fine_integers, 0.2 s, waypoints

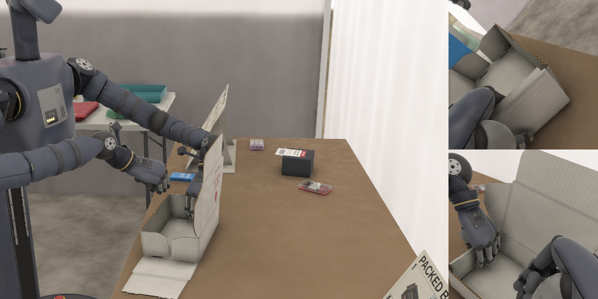R 495 -100 943, -3 40 -91, 95 31 10, 0, tips 21 45 81, 17 49 125, 7 44 75, -10 40 66, -22 39 60. L 551 58 803, 0 0 -100, 9 100 0, 4, tips 16 -47 123, 21 -67 125, 4 -65 124, -12 -63 120, -27 -65 109. Base. Camera 1026 -1304 1516, -26 91 -33, 96 27 1
49454,-9989,94311,-16417,-23136,-4581,0,2117,4450,8110,1707,4852,12470,656,4358,7482,-1032,3995,6572,-2236,3873,5980,55121,5817,80295,-1479,-31352,-35,409,1592,-4667,12281,2080,-6661,12478,449,-6490,12445,-1187,-6260,12041,-2718,-6476,10908,0,0,0

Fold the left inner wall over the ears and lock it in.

49712,-3904,93225,-16530,-24994,-3536,0,2139,4411,8133,1696,4800,12451,610,4336,7526,-1035,3995,6561,-2239,3874,5941,55146,5861,80295,-1468,-31352,-4,0,1795,-6076,11675,2073,-5454,12119,457,-6039,12282,-1175,-5932,11896,-2723,-6422,10909,0,0,2
